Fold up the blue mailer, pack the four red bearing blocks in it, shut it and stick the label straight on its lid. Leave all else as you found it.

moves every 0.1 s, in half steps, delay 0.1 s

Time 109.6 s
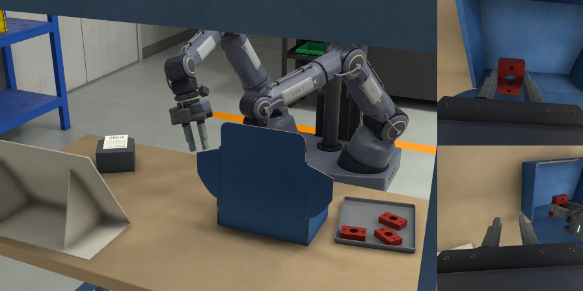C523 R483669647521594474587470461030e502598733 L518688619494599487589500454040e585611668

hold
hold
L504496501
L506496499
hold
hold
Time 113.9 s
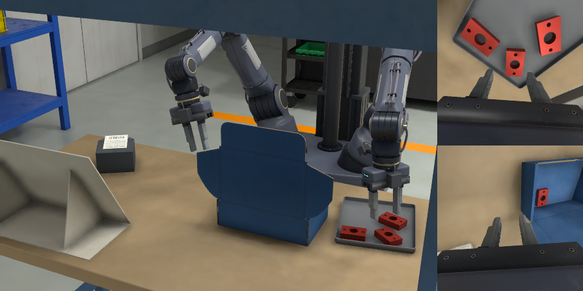C523 R483669647521594474587470461030e502598733 L604694593505599487592500538057e622598666

hold
hold
hold
hold
L497498503
hold
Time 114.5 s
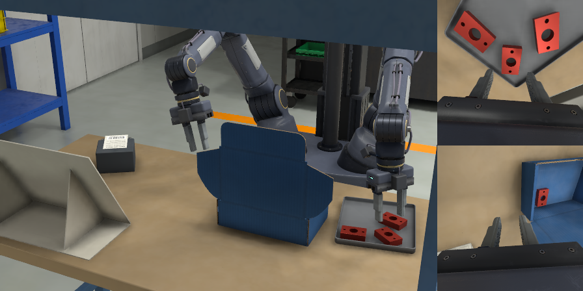C523 R483669647521594474587470461030e502598733 L604694592505599487592500539057e622598666

hold
hold
L500540503500498500500
L503578503
L503578503
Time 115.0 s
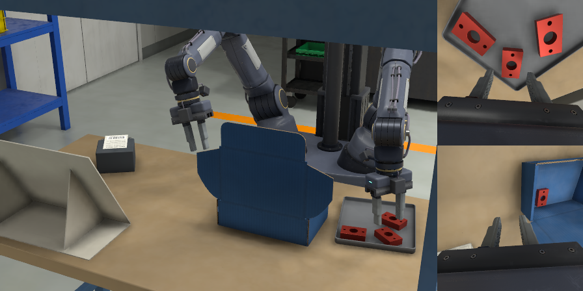C523 R483669647521594474587470461030e502598733 L604702593506599487592500539057e620600663

L503552503
L500526503
L502508501
hold
hold
L500498503500500500460
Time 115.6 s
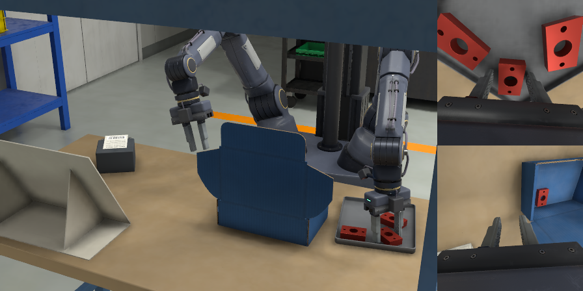C523 R483669647521594474587470461030e502598733 L604710593506599487592500539057e618603660

L500498503500500500460
L502498501500500500460
L502498501500500500460
L500498500500500500460
hold
hold
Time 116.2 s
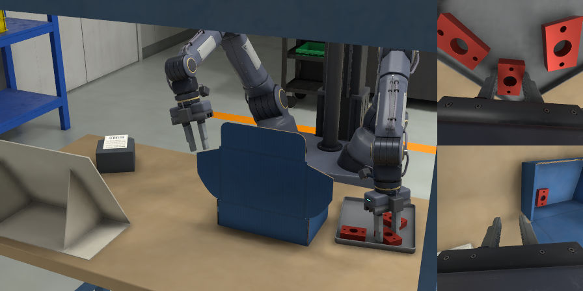C523 R483669647521594474587470461030e502598733 L604710593506599487592500539040e618603660

hold
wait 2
L495468503500504500500
L485436506500508500500
L460420511500520500500
L432418516500532500500
